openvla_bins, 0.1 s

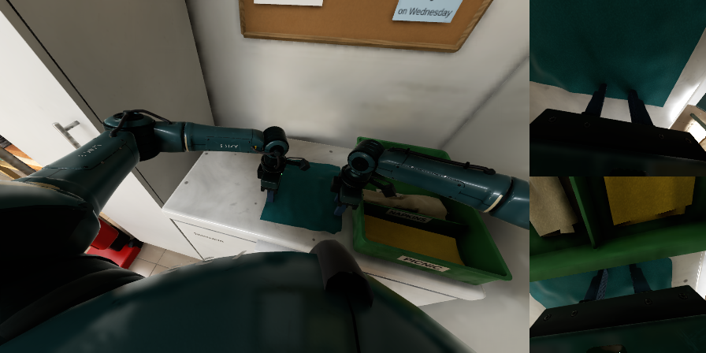R 230 91 571, 1 65 76, -27 73 -63, 38. L 26 54 605, 1 66 75, -26 73 -64, 39. Base. Camera 509, 0 -66 -75

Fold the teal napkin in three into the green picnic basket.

128 128 129 128 128 128 87 128 128 128 128 128 128 90 128 128 128
